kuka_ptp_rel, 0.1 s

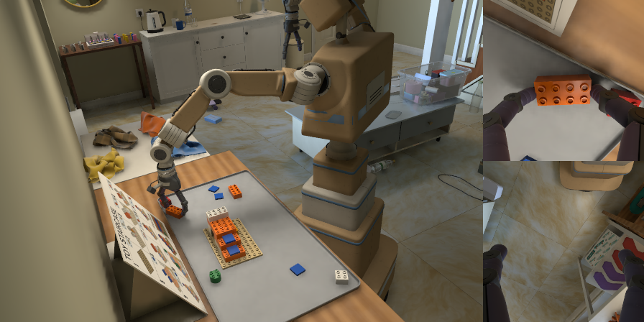R joints 151 21 -116 98 -84 53 67, 348 -213 352, 0 0 -100, 0 100 0, 126, tips 0 -74 146, 0 74 147. L joints -66 137 -34 64 24 40 -34, 336 661 27, 0 0 -100, 100 0 0, 60, tips 0 38 146, 0 -39 146. Torso joints 434. Base. Camera -530 1361 814, 54 -68 -50, -81 -58 -8

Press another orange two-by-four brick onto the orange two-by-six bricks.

L: PTP_REL {A1 0.06, A2 -0.03, A3 -0.03, A4 -0.08, A5 0.01, A6 0.11, A7 0.00}
L: GRIP(42.3)
L: SET_thumb({thumb_x 0.0, thumb_y -9.0, thumb_z -3.5})
L: SET_index({index_x 0.0, index_y 11.8, index_z -6.0})
